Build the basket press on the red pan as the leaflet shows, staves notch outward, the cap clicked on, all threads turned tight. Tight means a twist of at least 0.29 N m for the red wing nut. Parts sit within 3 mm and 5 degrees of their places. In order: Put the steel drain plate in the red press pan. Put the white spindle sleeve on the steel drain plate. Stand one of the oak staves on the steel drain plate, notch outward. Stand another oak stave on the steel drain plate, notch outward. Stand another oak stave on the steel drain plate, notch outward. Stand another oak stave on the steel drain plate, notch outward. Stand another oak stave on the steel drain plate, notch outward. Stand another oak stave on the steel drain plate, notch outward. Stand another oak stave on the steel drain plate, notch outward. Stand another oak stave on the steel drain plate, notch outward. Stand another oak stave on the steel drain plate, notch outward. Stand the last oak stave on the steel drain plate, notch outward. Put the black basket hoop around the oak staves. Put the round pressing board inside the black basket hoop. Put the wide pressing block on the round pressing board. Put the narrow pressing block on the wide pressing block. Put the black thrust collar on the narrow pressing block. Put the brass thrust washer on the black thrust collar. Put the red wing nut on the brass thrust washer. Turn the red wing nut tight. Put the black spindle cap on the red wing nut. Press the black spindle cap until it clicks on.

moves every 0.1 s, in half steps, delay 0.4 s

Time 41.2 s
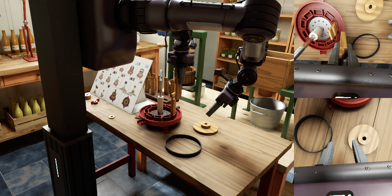C522 R566611478451583526548500588040e567512404 L535589500500600500561500421014e483487546

L483522509500506500500
L490510506
hold
hold
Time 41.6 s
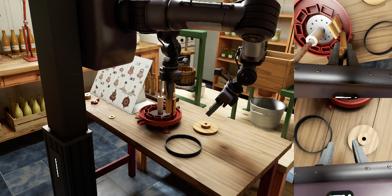C522 R566611478451583526548500588040e568512404 L525605501500600499543499410014e484494548

hold
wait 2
L497496501
hold
hold
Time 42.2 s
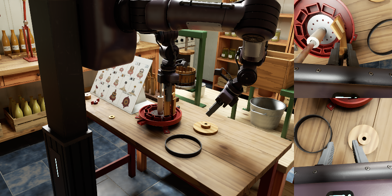C522 R566611478451583526548500588040e567512404 L524607502500600499541499409014e483495549

hold
L497506501
L497514501499502502500e504520500
L498522499e504532505
L497526501e504534505
L496526500e504528500
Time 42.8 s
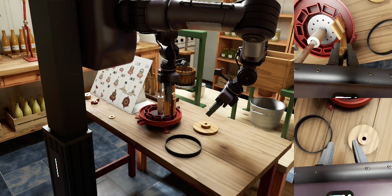C522 R566611478451583526548500588040e567512404 L524607502500600500542499409014e483495549

L496520500e504524498
L497512498e503516499
hold
L497498501500500500500
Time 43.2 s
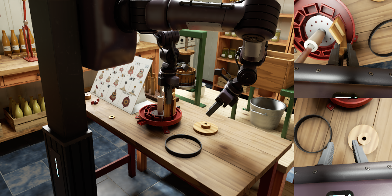C522 R566611478451583526548500588040e568512404 L524611502499600499541499409014e484500550

hold
L496498500500500500512
hold
hold
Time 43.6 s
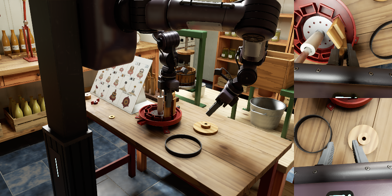C522 R566611478451583526548500588040e568512404 L524614502500600499541499409014e484503550

hold
hold
hold
L499496502
L499484502
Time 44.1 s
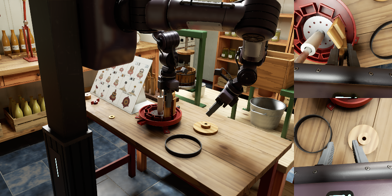C522 R566611478451583526548500588040e568512404 L524614502500600499541500409023e484503550

L497468501
L496444500
L502424501500496500500
L527428509500478500500
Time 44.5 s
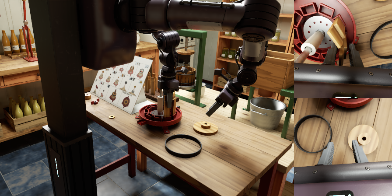C522 R566611478451583526548500588040e568512404 L524614502499600499541500409026e484503550

L552444521500456500509
L569472552500432500500
L573496586500414500500
L557512612500414500500
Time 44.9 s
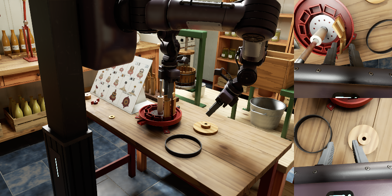C522 R566611478451583526548500588040e568512404 L526601503500600499544499410026e482497552

L536516625500420500500
L517518630500424500500
L503518629502430501500
L495516629503432499500e478516529
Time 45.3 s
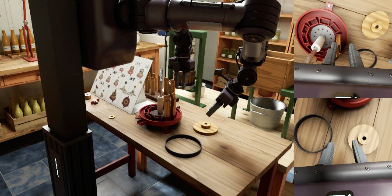C522 R566611478451583526548500588040e568512404 L541596517500600499584500446033e482498553

L487512629501434498500e477518528
L481510628501436498500e476520530
L475510619500436500500
L473510602500440500500
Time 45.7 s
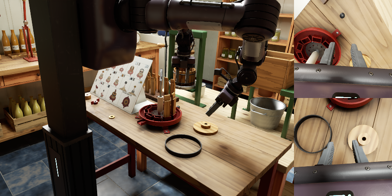C522 R566611478451583526548500588040e567512404 L545600546499600499600501501035e478504560

L475508575503450499500
L482508547503468499500
L488508525500484500500
L492504509500492500500
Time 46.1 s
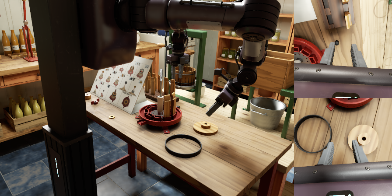C522 R566611478451583526548500588040e567512404 L541603573500600499587501549035e472508568

L495500501
hold
hold
hold
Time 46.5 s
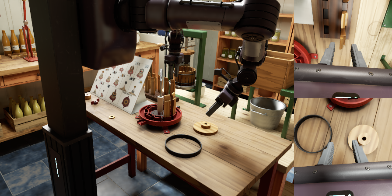C522 R566611478451583526548500588040e567512404 L539605583500600500574500567035e469511570

hold
L495498497
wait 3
L497514498500502500500
L497534498
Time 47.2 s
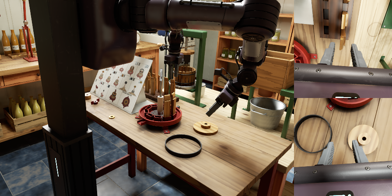C522 R566611478451583526548500588040e567512404 L538605583500600500574500567035e469511570

L497554498
L497564498
L495554497
L496532500501500498466
L496512500
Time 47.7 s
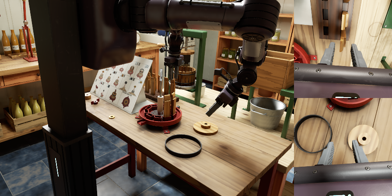C522 R566611478451583526548500588040e567512404 L538609582500600500575500567035e469513570

L496502500
L496498500500500500500
hold
L497498498
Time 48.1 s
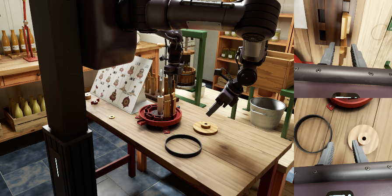C522 R566611478451583526548500588040e567512404 L538621582500600500575500567035e471520567

hold
hold
hold
hold
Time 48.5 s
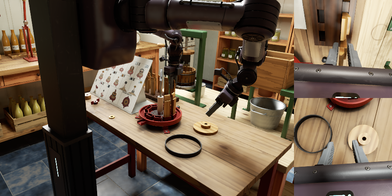C522 R566611478451583526548500588040e567512404 L538621582500600500575500567014e472521567

L496494500
L496484500
L495470497
L493454492
L493444480500502500500
L493452445500512500500
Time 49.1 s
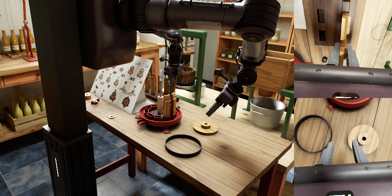C522 R566611478451583526548500588040e567512404 L539621582500600500575500567014e472521567

L492470407500524500500e500474504
L493482385500534500500
L494484379500540500500
L494486376500544500500
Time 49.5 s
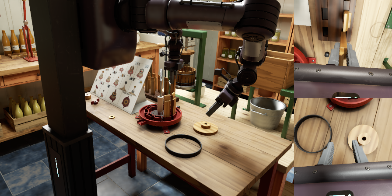C522 R566611478451583526548500588040e567512404 L538612580500600500575500566014e469515570

L493488378500546500500
L490492383497544501500
L487496391497538501500
L486502409500524500500e529500466
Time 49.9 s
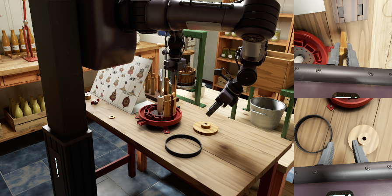C522 R566611478451583526548500588040e567512404 L537607557500600501589499546014e469510570

L487506427e525502473
L489506452
L491504472498500499500
hold
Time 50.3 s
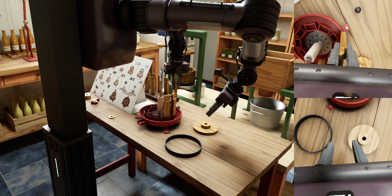C522 R566611478451583526548500588040e567512404 L536605531500600500599500515014e475509564

L497500498
hold
hold
L497504501
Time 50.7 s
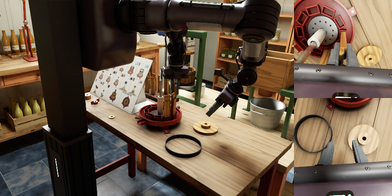C522 R566611478451583526548500588040e567512404 L534607519501600500599499511014e478510560

L497512501502500501500
L497520501
L497524501
L496526500
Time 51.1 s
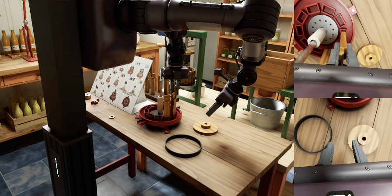C522 R566611478451583526548500588040e567512404 L534607519501600500599499511014e478510560

L497522501
L498512499
L497502498
hold
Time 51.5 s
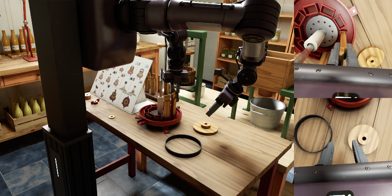C522 R566611478451583526548500588040e567512404 L534612519500600501599500511014e479512559

hold
L496500500500500500512
hold
hold
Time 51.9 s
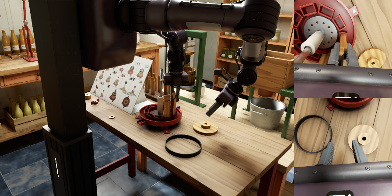C522 R566611478451583526548500588040e567512404 L534614519500600501599500511014e479514558

hold
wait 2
L498494499
L498482499
L496466500
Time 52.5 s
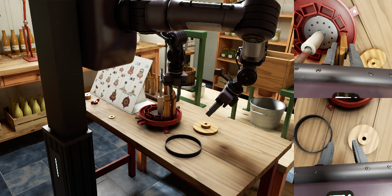C522 R566611478451583526548500588040e567512404 L534614519500600501599500511026e479514558

L496442500e496464502
L499428506498498499500e495442504
L501444538500488500500e485446514
L502468575500476500509
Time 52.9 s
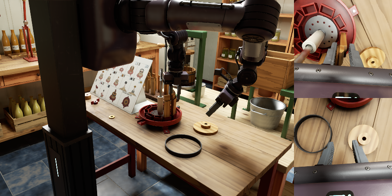C522 R566611478451583526548500588040e567512404 L534612519500600501599500511026e479514559

L496492606500470500500
L485506625500468500500
L469514628500470500500
L460512625500472500500
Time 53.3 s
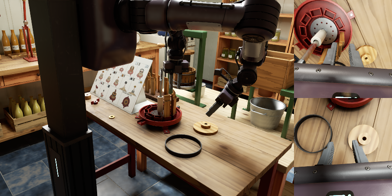C522 R566611478451583526548500588040e567512404 L534600524500600501599499517026e477503561

L450508621500474500500e443498543
L442504619500474500500
L437504612500474500500
L437506604500476500500
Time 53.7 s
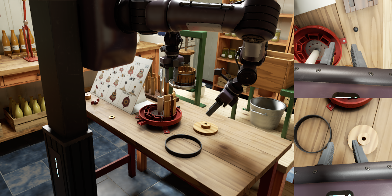C522 R566611478451583526548500588040e567512404 L531601552500600500592500540035e467504572

L444506588500480500500
L454508568500484500500
L468510544500488500500
L480510523500492500500
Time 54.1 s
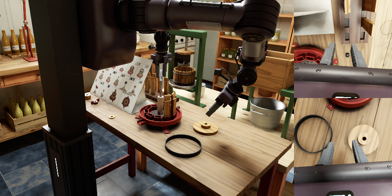C522 R566611478451583526548500588040e567512404 L518603578500600500582500557035e452504582

L491506508
hold
hold
hold
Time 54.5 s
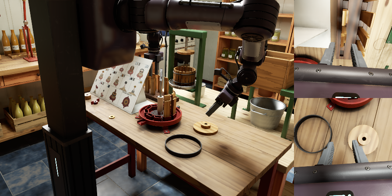C522 R566611478451583526548500588040e567512404 L510605591500600499575500566035e442505586

L498514499500498500500
L498532499
L497554501e521524496
L497564501503500499500
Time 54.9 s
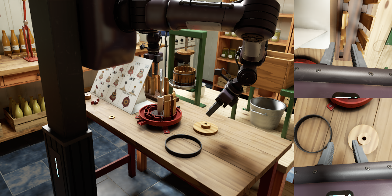C522 R566611478451583526548500588040e567512404 L510606592500600500574500567035e442506586

L497554498
L496532500501500498466
L496514500
hold
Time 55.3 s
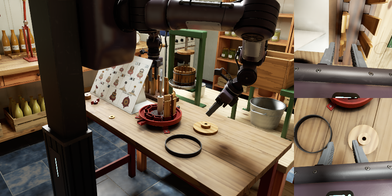C522 R566611478451583526548500588040e567512404 L510615592500600500574501568035e444509585

hold
hold
hold
hold
